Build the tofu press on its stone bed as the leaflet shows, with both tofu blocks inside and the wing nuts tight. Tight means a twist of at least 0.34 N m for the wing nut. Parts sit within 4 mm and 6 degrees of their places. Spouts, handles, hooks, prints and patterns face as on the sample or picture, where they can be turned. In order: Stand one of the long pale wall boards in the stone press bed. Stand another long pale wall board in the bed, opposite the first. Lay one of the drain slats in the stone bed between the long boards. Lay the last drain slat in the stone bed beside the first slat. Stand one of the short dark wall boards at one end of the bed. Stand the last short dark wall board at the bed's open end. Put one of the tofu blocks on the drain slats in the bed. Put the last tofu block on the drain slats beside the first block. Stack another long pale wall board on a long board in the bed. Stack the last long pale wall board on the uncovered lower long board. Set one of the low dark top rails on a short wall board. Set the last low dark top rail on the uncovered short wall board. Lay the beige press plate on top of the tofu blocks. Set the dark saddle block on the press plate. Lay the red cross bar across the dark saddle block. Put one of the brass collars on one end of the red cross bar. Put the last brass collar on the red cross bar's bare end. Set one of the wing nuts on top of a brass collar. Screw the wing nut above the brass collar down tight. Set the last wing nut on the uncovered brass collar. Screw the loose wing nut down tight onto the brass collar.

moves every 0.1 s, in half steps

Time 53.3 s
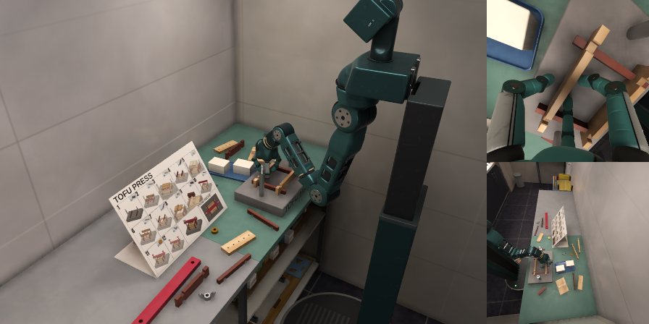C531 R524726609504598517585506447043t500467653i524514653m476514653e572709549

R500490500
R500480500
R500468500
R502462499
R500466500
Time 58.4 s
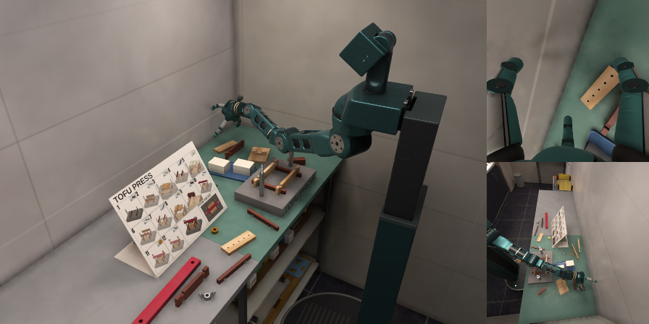C531 R475712696454574549551567446148t500416652i574542653m427542653e544686601

R500542500e500542500
R500542500e500542500
R500536500e500540500
R500524500e498536501
R500510500
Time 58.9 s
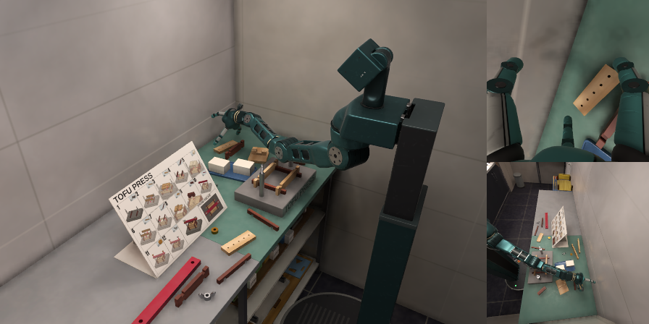C531 R475722696454574549551567446148t500416652i574542653m427542653e544697602

hold
hold
hold
hold
Rt500495498i504502498m496502498
hold
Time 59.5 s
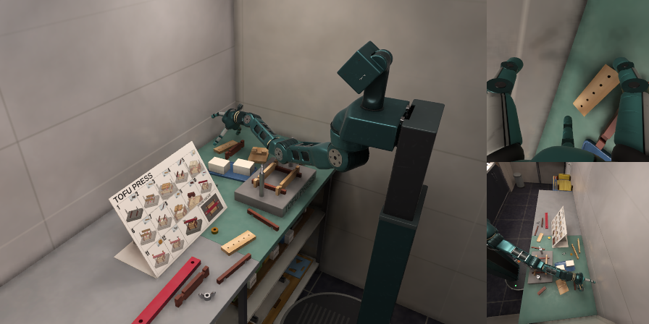C531 R475722696454574549551567446148t500415652i574543652m426543653e544697602

Rm497502498
hold
hold
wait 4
R499516498
R499532498
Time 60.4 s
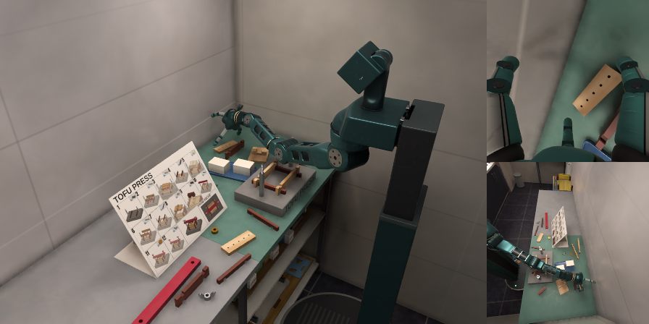C531 R475723696454574549551567446148t500411650i577544651m423545651e544698602

R499544498
R499544498
R499536498
R500526500
hold
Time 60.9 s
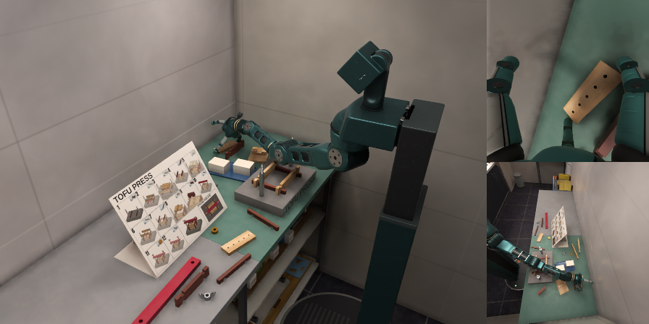C531 R475733696454574549551567446148t500411650i577544651m423545651e544698601

hold
R500502500
hold
Rm500500499
Ri494497502m499501499
Ri495497501m506496502
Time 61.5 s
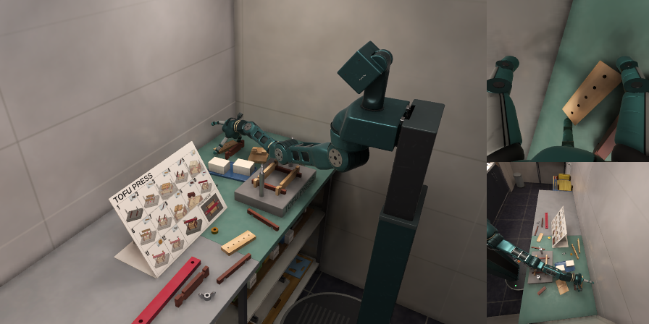C531 R475733696454574549551567446148t500410650i576544651m423545650e544698601

Rm509495502
hold
Ri499500500m505497501
Rm503498501
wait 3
Ri498499500
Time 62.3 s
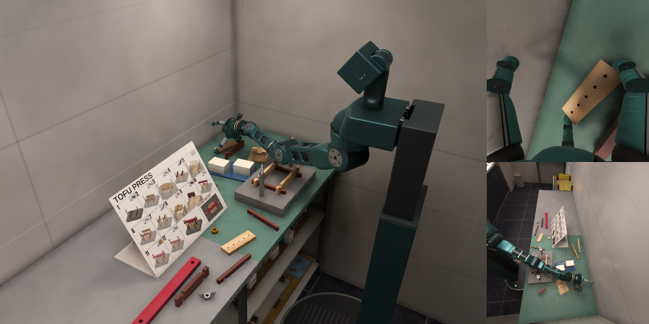C531 R475734696454574549551567446148t500411650i572542651m431540652e544698601

Rm502499500
hold
Rm502500500
Ri491495501m510494501
Ri489493502m512493502
Ri485492503m513492502
Ri480489505m514492504
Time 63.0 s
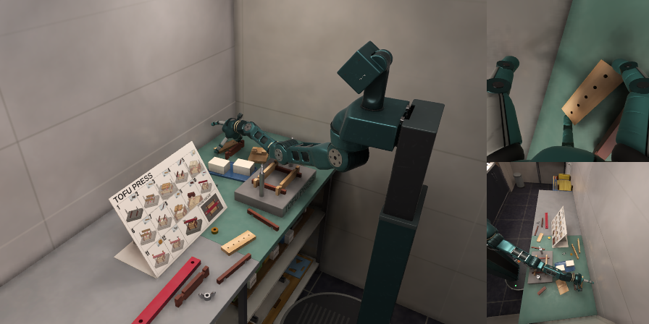C531 R475734696454574549551567446148t500411650i571541650m433539651e544698601

Ri479488505m515491505
Rm514492505
hold
hold
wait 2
R500496500
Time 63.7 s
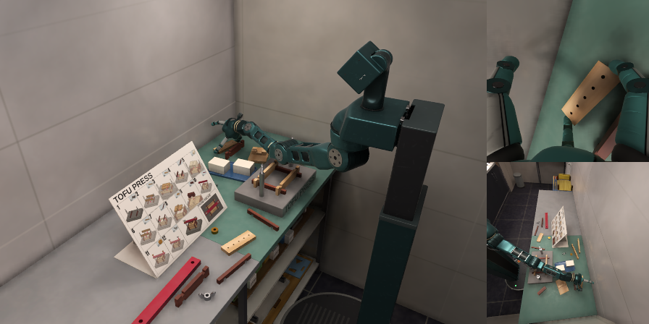C531 R475734696454574549551567446148t500411650i568539652m430541652e544698601

R500486500e501486502
R500474500e501472502
R500460500500500500500e500460500
R502452499e500460500
R502444499e500458500
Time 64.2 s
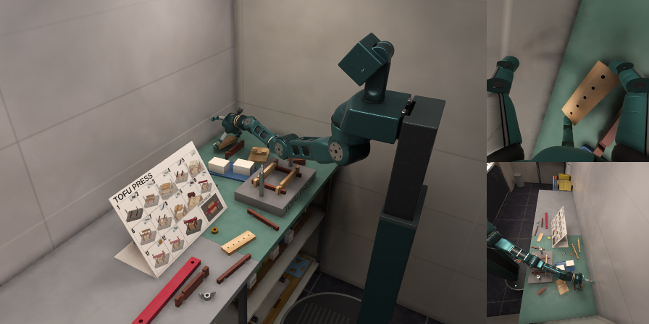C531 R475725696454574549551567446148t500411650i568539652m430541652e544691601

R502448499e500458500
R500454500e500456500
R500458500e500456500
R500458500e500456500
R499458498e500456500
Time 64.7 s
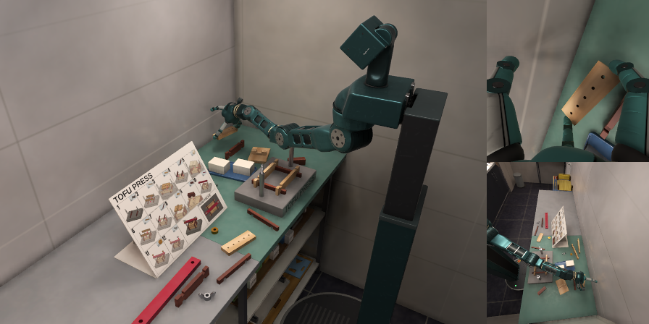C531 R475713696454574549551567446148t500411650i568539652m430541652e544679601

R499456498e500456500
R500452500e500456500
R500456500e500458500
R500458500e500458500
R500462500e500458500
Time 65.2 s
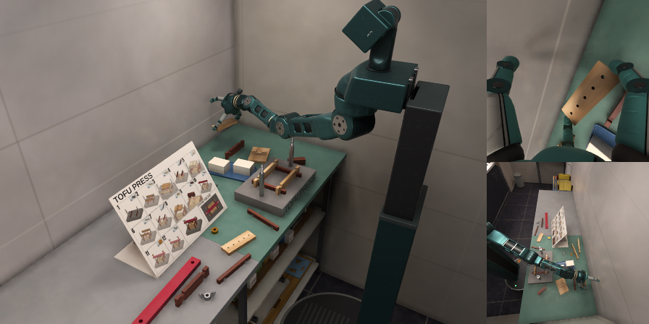C531 R475701696454574549551567446148t500411650i568539652m430541652e544668601

R500468500e500458500
R502478499e500466500
Re500484500
hold
hold
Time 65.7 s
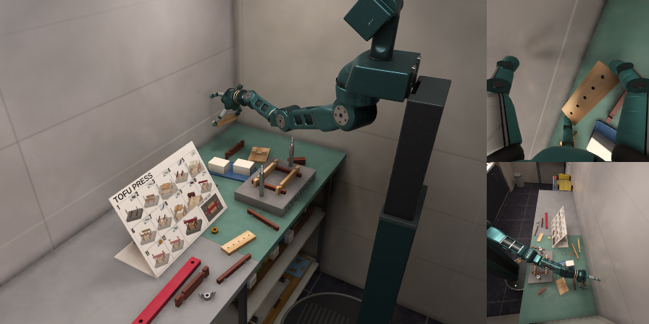C531 R475697696454574549551567446148t500411650i568539652m430541652e544661601

R498498501
hold
R502500496500498500500
R509502485498494501500
R521508466498490501500
